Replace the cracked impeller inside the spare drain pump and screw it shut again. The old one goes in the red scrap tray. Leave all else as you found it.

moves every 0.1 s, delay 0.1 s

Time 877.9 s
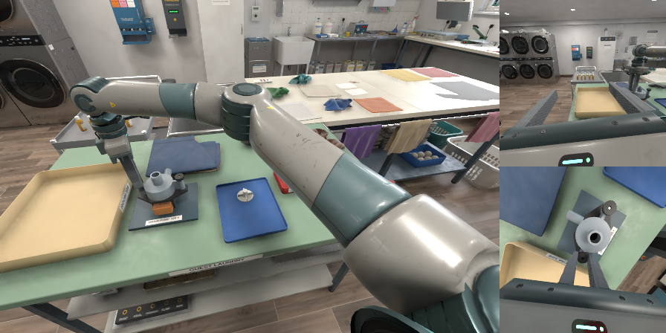C539 R418607362500600500563500423024e503544350 L351562254479507597597487522128e395626150 E475540

R501498500499429500500
R501498500500428500500
R501498500500428500500
R501498500500428500500
R501498500500428500500
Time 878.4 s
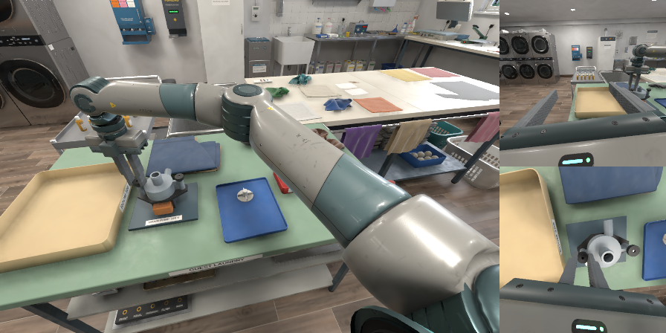C539 R418607362500600500599500512024e503544351 L351562254479507597597487522128e395626150 E475540

R501498500500428500500
R501498500500428500500
R501498500500428500500
R501498500500427500500
R501498499500427500500
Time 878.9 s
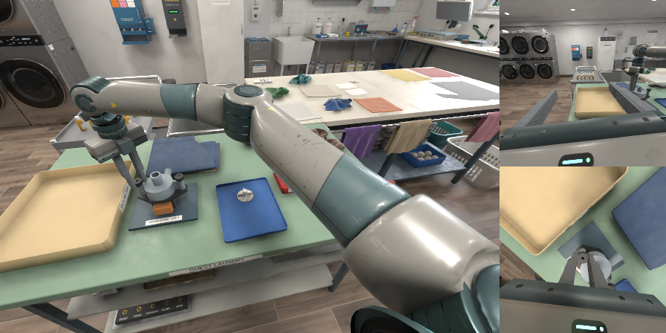C539 R418607362500600500542500591024e503545351 L351562254479507597597487522128e395626150 E475540

R501498499500427500500
R501498499500428500500
R501498499500428500500
R501498499500428500500
R501498499500428500500
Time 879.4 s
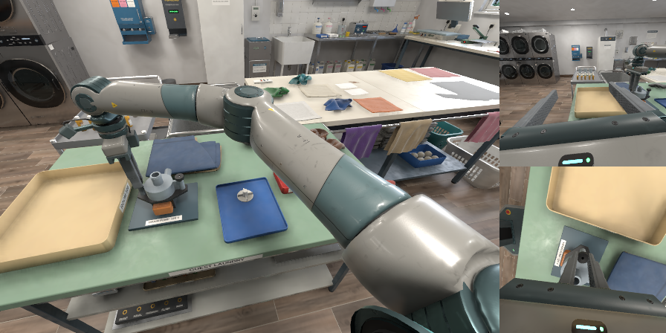C539 R419607362500600500444500583024e503545351 L351562254479507597597487522128e395626150 E475540

R501498499500428500500
R501498499500427500500
R501498499500427500500
R501497499500427500500
R501497499500428500500
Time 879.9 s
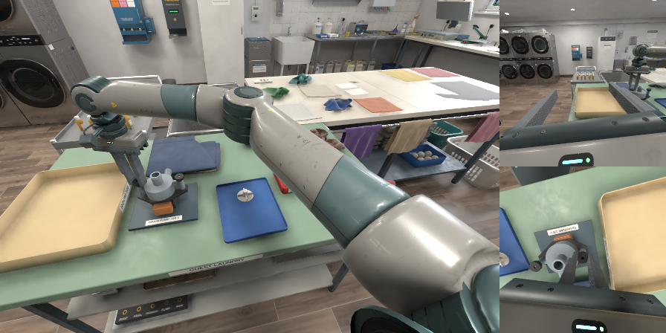C539 R419607362500600500400500495024e503545351 L351562254479507597597487522128e395626150 E475540

R501496499500428500500
R501495499500428500500
R501494499500428500500
R501494499500431500500
R502497499500450500500
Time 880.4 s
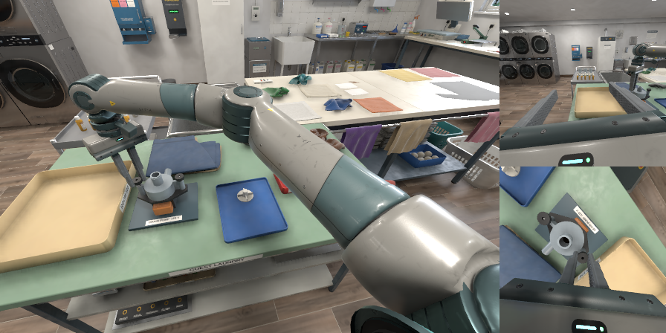C539 R418606362500600500451500413024e502545350 L351562254479507597597487522128e395627150 E475540

hold
hold
hold
hold
hold
R501482500
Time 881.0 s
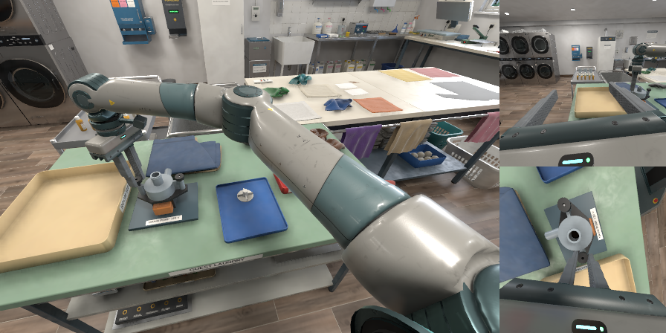C539 R418606362500600500473500404024e503545350 L351562254479507597597487522128e395626150 E475540

R503466499500500501500
R511454498503503504500
R523456496506507507500
R534471495508511510500
R542488494509514513500
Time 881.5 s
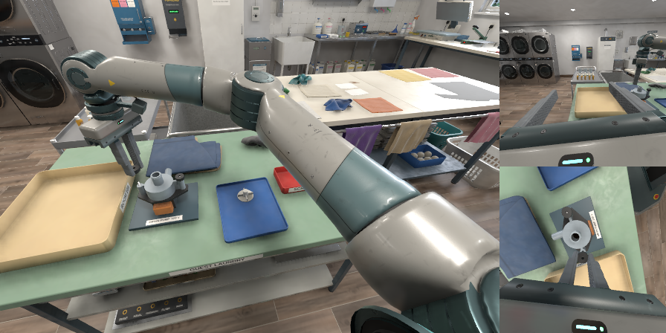C539 R424592362494600506467504406024e512537354 L351562254479507597597487522128e395627151 E475540

R548501492509515514500
R551507490508516515500
R556510488506517514500
R561512486504519512500
R565515485500520508500
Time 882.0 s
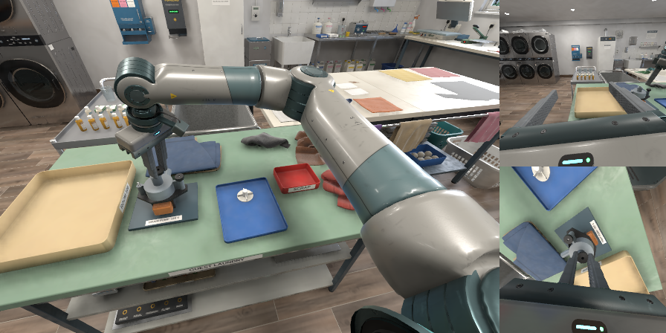C539 R444594358478595521446506416024e541540363 L351562254479507597597487522128e394627150 E475540

R567519485496520504500
R568524484492520500500
R567529484489520496500
R564533484487519493500
R561536483485518490500
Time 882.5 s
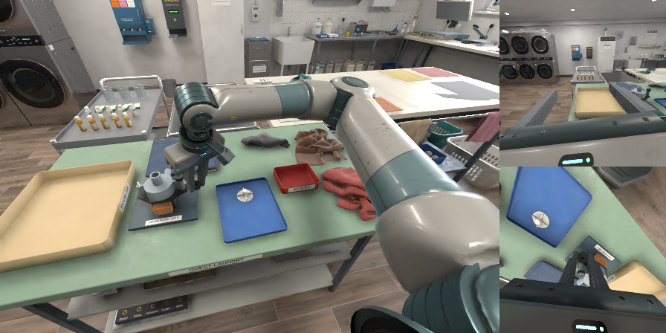C539 R470604352482597518424498435024e563546364 L350562254479507597597487522128e394627150 E475540

R558539484485517489500
R554542485486515489500
R545545487489512490500
R533548490492509492500
R520546494495506495500
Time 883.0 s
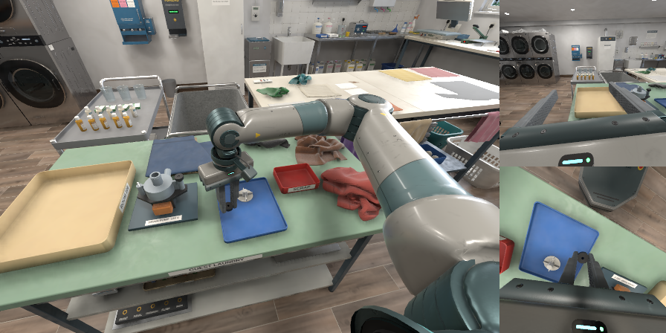C539 R490621346498600502413499452024e574556363 L350561254479507597597487522128e394627150 E475540

R510541497
R504532498
R502524499
R501514500
hold
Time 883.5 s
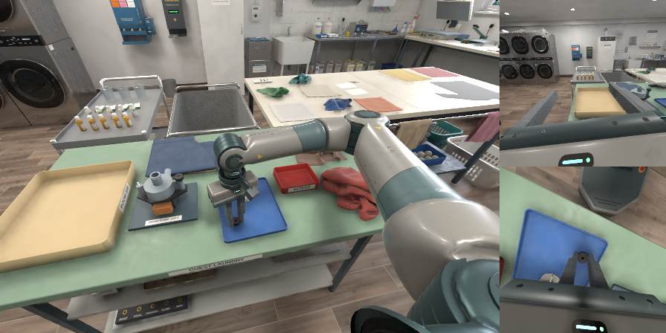C539 R493635345500600500411500454024e575564362 L350562254479507597597487522128e394627150 E475540

hold
hold
hold
R501500499500500500517
hold
R501500499
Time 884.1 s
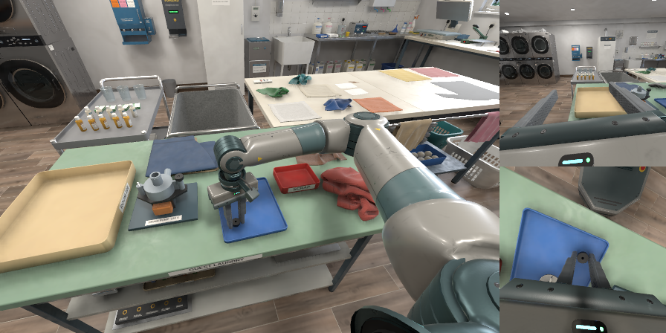C539 R493635345500600500411500454041e575565362 L350562254479507597597487522128e394627150 E475540

hold
R501497500
R501483500
R499467501501500501500
R492451504502503502500
R483444509504506504500
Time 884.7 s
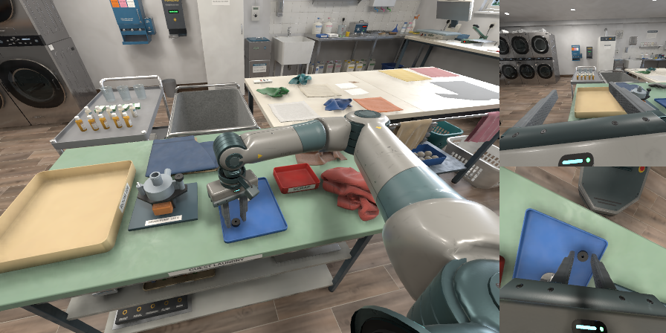C539 R492629346500600500411500454041e575560363 L350562254479507597597487522128e394627150 E475540

R471444515506510506500e481467505
R463447520507512507500
R457451524507514508500
R454453525506515507500
R453456525503517505500
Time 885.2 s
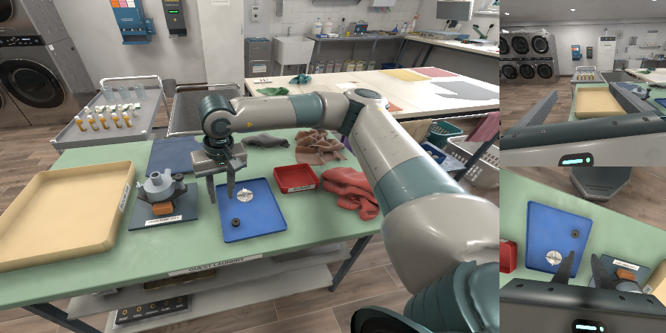C539 R479608353492599509405496468041e565548364 L350562254479507597597487522128e394626150 E475540

R452458525500517503500
R452462524496518500500
R452466524494517498500
R456471522492517495500
R461477519492515495500
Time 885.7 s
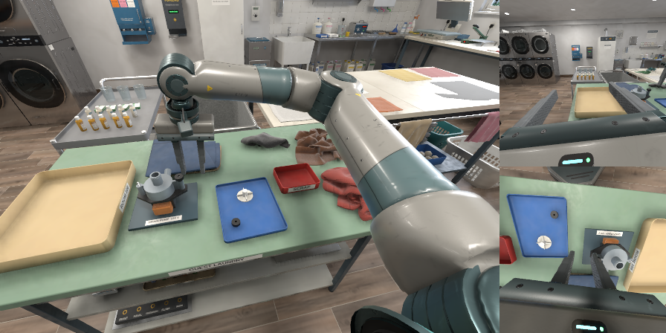C539 R459592363494599508401494492041e544539363 L350562254478507597597487522128e394626150 E475540

R471491514494512495500
R481505510496508497500
R490515505
R497516502
R500511500
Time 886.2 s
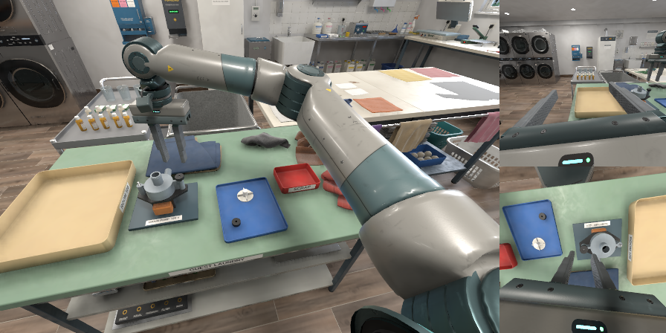C539 R449591368500600500400500506041e532539361 L351562254479507597597487522128e395626150 E475540

hold
R501501500500500500500
R501500500
hold
hold
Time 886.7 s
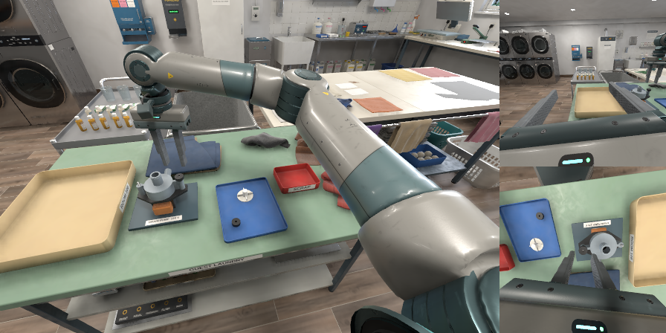C539 R448593369500600500400500506041e532540362 L351562254479507597597487522128e394626150 E475540

R502503499500505500500
R501506499500511500500
R501510499500516500500
R501512500500519500497
R501513499500520500500
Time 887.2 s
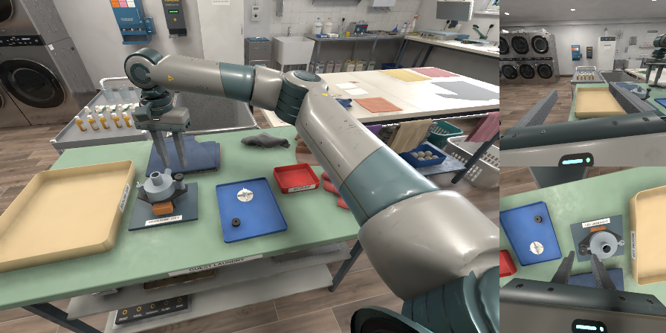C539 R448596369500600500402500518041e532541362 L351561254479507597597487522128e394626150 E475540

R501514499500519500500
R501519499500514500500
R501524499500509501500
R502525500500505501500
R502522500501506500500
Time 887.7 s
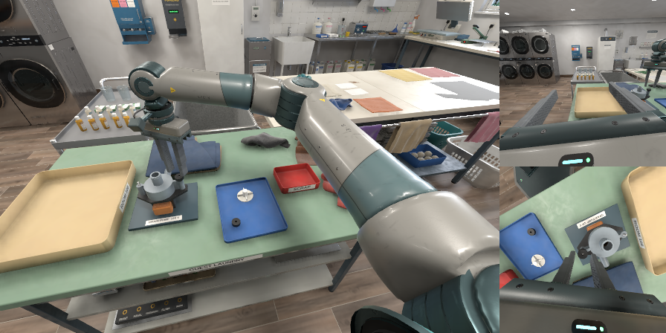C539 R448603368500600500408500538038e533546362 L351562254479507597597487522128e394626150 E475540

R502513500501524500500
R501506499500545500500
R501501499500562500500e499497499
R501500499500569500500 Le499500501
R502499500500571500500e499498500
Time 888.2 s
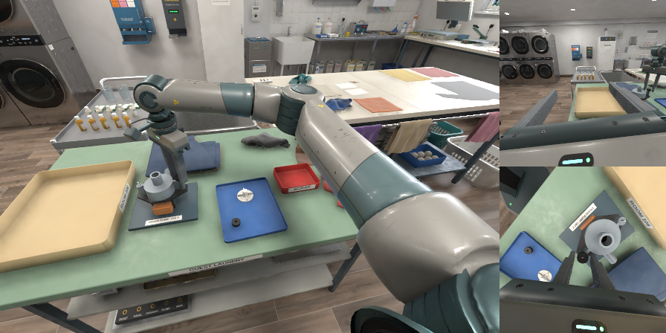C539 R448607369500600500438500578038e533546362 L351561254479507597597487522128e393626150 E475540

R501498500500572500500
R502500500500573501500
R502500499500573500500
R501499499501573500500
R501498499501569500500
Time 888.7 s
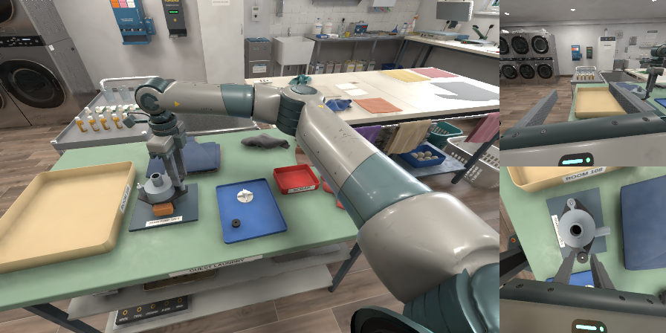C539 R448610368500600500534500594038e533548362 L351563254479507597597487522128e395627151 E475540

R501499499501550500500
hold
hold
R502499500500503500462
hold
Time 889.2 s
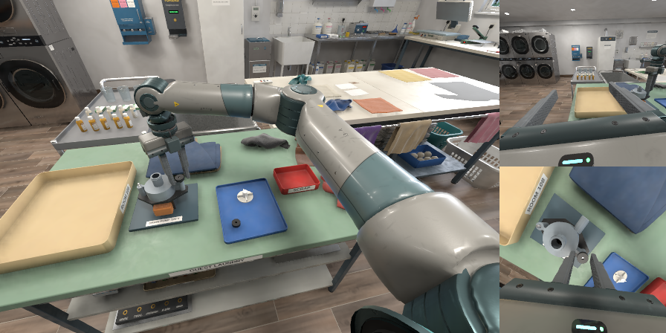C539 R448609368500600500578500563038e533548362 L351563254479507597597487522128e395627151 E475540

hold
hold
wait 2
R501499500500478500500
R501499500500457500500
R501499500500440500500
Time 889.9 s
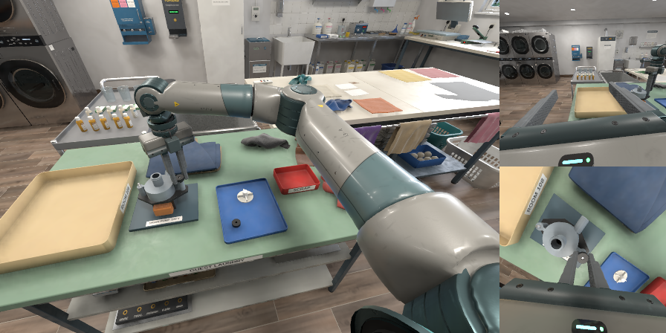C539 R448609368501600500571499571025e533548362 L351563254479507597597487522128e395627151 E475540

R501499500500435500500
R501499500500433500500
R501499500499432500500
R501499500499432500500
R501499500499432500500
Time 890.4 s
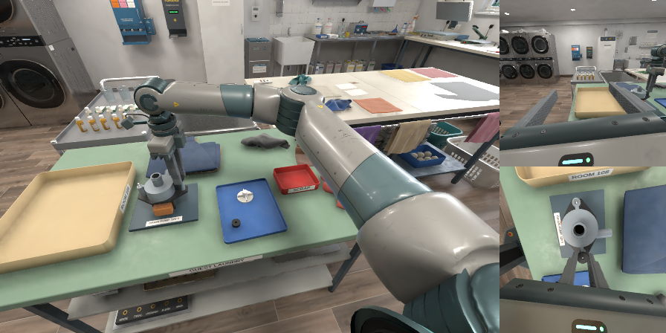C539 R448609369500600500486500599025e533549362 L351563254479507597597487522128e395627151 E475540

R501498500500432500500
R501498500500432500500
R501498500500432500500
R502498499500433500500
R502498499500433500500
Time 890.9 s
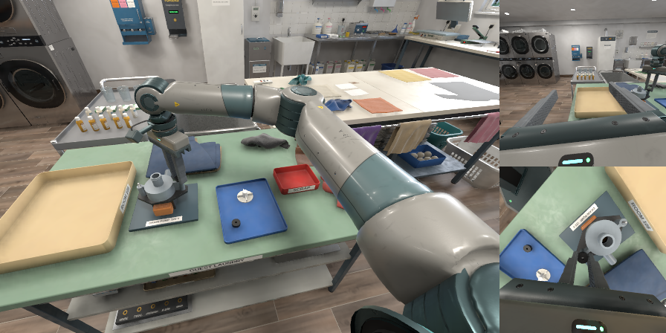C539 R448609369500600500411500546024e533549362 L351563254479507597597487522128e395627151 E475540

R502498499500432500500
R502498499500432500500
R501498499500432500500
R502498499500432500500
R502498499500432500500
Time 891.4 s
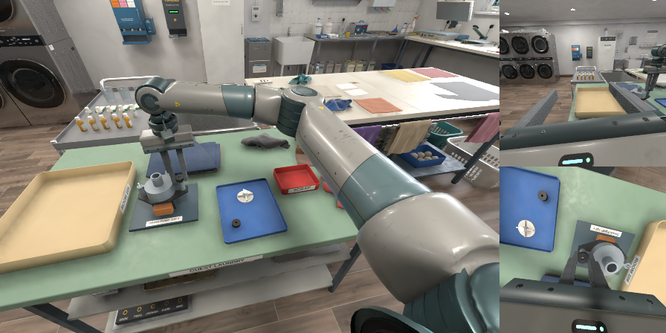C539 R448609368500600500411500454024e533549362 L351563254479507597597487522128e395627150 E475540

R502498499500432500500
R502498499500436500500
R502498499500453500500
hold
hold
